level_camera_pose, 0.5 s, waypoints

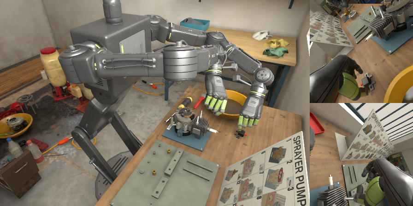R 202 484 584, -29 94 -18, 25 -10 -96, 12, tips 17 28 106, 17 66 108, 6 43 74, -10 40 66, -21 39 59. L 370 604 637, 0 100 0, 56 0 83, 23, tips 15 -20 125, 15 -73 125, 6 -44 74, -10 -40 66, -21 -39 59. Base. Camera 1476, -1 60 80, 100 2 0
R550621396471594482525490404012t500500500i500500500m500500500r500500500l500500500 L593651409500600500556500583023t500500500i500500500m500500500r500500500l500500500 B500500500

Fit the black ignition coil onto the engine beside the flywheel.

R550621396471594482525490404013t500499501r500501499 L595657406500600499557501582023l501500500
